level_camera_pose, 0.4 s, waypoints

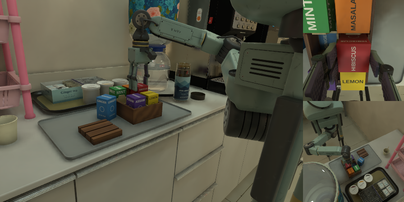R -39 204 790, 0 100 0, 76 0 65, 51. Base. Camera 320, 2 33 95, 100 -5 0
R490551448500600500576500565051 B500500500

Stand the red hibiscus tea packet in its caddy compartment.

R490556448500600500576500565050
